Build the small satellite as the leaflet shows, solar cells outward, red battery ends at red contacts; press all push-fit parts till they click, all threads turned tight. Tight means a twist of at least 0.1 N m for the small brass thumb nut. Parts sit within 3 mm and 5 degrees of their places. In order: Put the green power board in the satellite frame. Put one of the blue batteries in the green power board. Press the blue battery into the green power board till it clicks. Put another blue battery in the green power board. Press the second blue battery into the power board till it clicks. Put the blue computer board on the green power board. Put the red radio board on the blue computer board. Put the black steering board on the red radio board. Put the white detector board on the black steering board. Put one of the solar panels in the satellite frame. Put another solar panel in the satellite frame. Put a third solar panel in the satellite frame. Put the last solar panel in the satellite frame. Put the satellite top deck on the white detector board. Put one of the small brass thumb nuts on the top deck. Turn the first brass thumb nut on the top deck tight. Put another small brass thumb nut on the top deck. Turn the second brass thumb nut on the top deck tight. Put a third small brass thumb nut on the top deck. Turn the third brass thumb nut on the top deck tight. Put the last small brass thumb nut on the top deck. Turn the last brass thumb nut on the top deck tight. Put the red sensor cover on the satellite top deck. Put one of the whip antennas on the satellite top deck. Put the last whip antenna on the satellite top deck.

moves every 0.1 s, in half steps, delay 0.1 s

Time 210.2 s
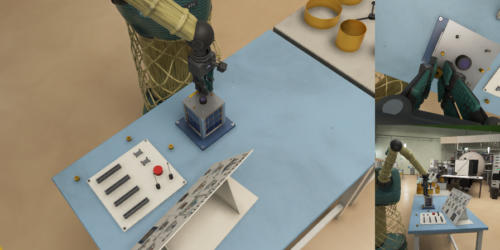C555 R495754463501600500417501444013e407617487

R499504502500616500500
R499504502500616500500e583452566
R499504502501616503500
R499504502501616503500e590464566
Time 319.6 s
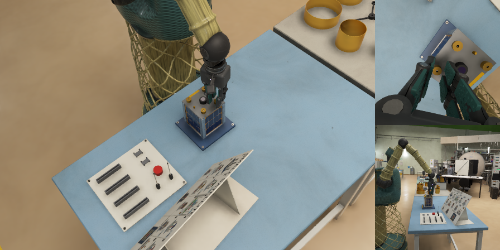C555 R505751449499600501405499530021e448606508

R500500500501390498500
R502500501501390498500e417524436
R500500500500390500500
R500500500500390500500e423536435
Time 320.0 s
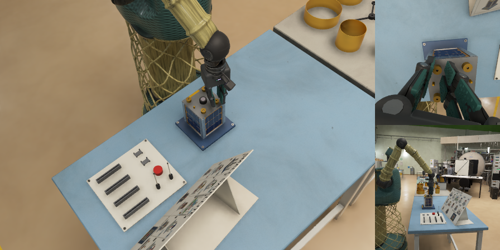C555 R505751449499600500413500450021e431610495

R502500501500390500500
R500502500501390498500
R500500500501390498500e431552441
R500500500500390500500
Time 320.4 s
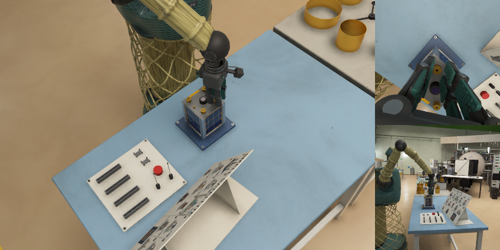C555 R505751449500600501469501405021e419617485

R502500501500390500500e442556446
R501500503500390500500
R500500500500390500500
R500500500500390500500e457556456
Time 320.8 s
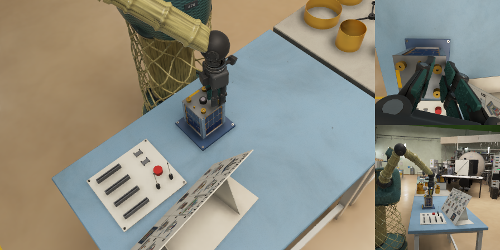C555 R505751449499600500549500413021e406629474

R502500501500390500500
R500502500500390500500
R502502501503390499500e469554467
R501500503503390499500
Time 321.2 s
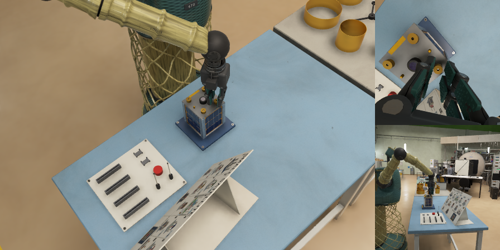C555 R505751449499600501599501488021e397643463

R500500500500390500500e475548473
R502500501498392499500
R502502501500398500500
R502510501500434500500e492530483
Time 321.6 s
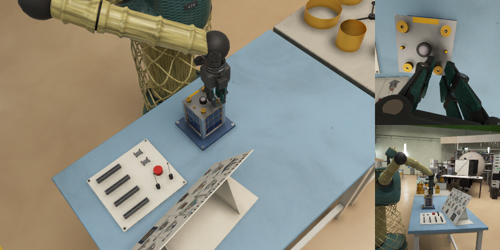C555 R505751449500600500578500563021e393652459

R500522500500474500479
R499518502
hold
hold
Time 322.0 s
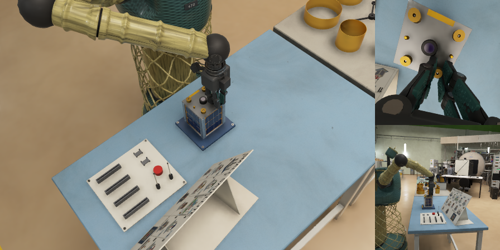C555 R505754449500600500570500571013e393655457

R500502500500506500500
R500502500500540500500
R500502500500582500500
R498502499500604500500e516464518
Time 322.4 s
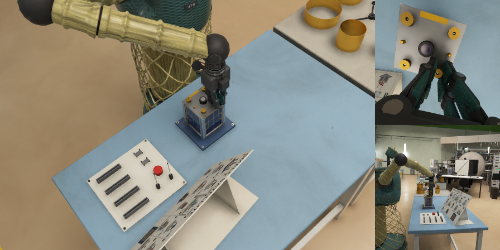C555 R505754449500600500588500547013e394651459

R498502499502610501500
R498502499501612503500e525456524
R498502499499612502500
R500502500499612502500e532450531
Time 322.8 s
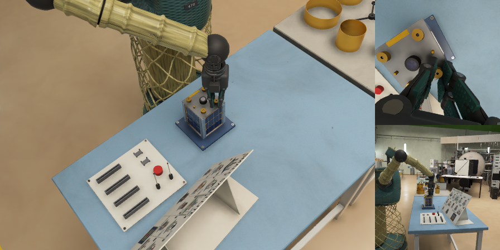C555 R505754449500600501595500468013e398642464

R500502500499612502500
R498502499501612503500e542446538
R498502499501612503500
R498500499501612503500e550446544
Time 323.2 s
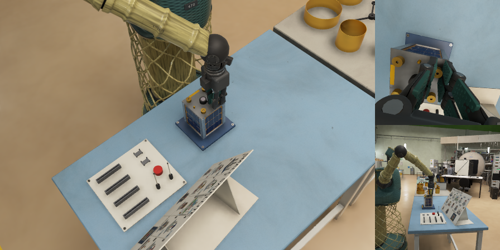C555 R505754449501600501549501413013e404634469

R500500500501612503500
R500500500501612503500e561446549
R500500500499612504500
R500500500499610504500e573450557
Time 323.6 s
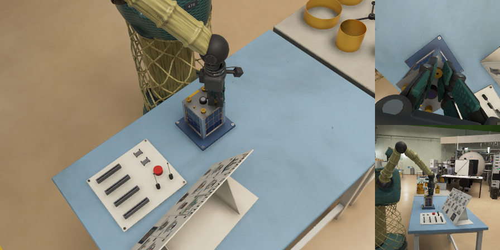C555 R505754449500600501458501409013e418620482

R500500500499610502500
R500500500499610502500
R498500499499610502500e581464562
R500500500499612504500
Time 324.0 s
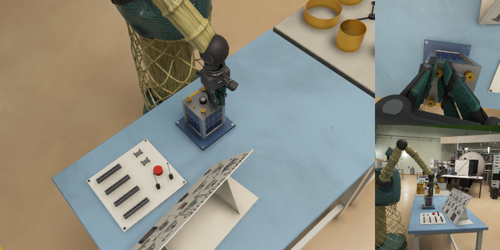C555 R505754449501600501408501460013e429613491

R500500500499612504500e585474563
R500500500498610503500
R500500500499610502500
R500502500499610502500
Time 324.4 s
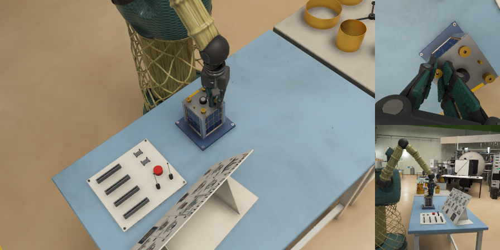C555 R505754449501600501414500550013e450607507

R500502500501610503500
R500502500499610504500e588502560
R500502500499608504500
R500500500499574502500
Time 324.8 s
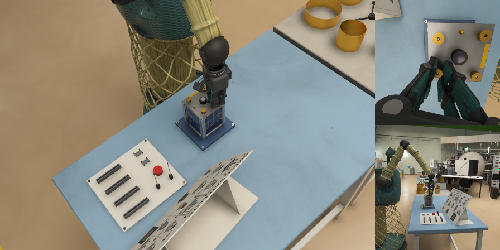C555 R505754449500600501469499595013e463606517

R500500500499528502500
hold
hold
R498488499499500502510
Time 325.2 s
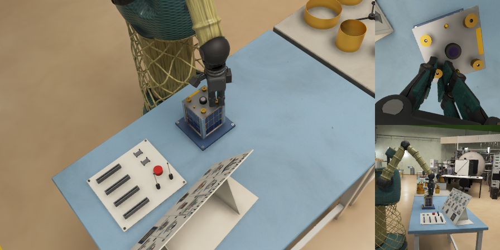C555 R505754449500600501491499600013e471607522

R500480500499492502508
R499482502500452500500
R499494502500408500500
R498500499500388500500e414494439
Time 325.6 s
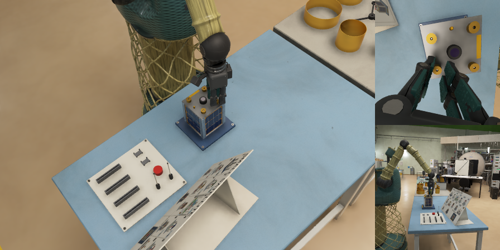C555 R505751449500600500468500595021e467606522

R501502498503384499500
R502500501501384498500
R502500501500384500500
R500498500500384500500e416518438
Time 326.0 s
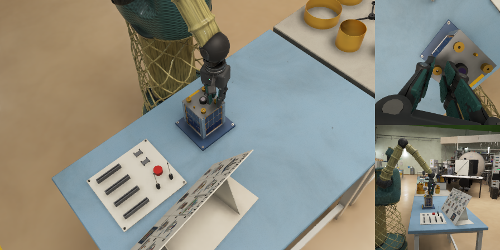C555 R505751449500600501407500536021e449605508

R500498500500386500500
R498500499501386498500
R500500500501386498500e415540433
R502500501500386500500
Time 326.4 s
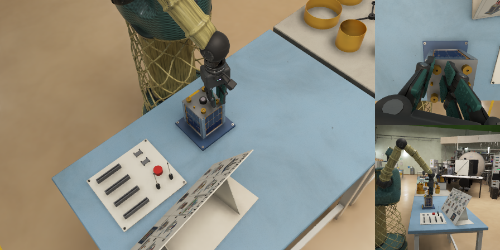C555 R505751449500600501412500452021e431610495

R502500501500384500500e427548436
R502500501500384500500
R500502500500386500500e434556440
R499500502500386500500
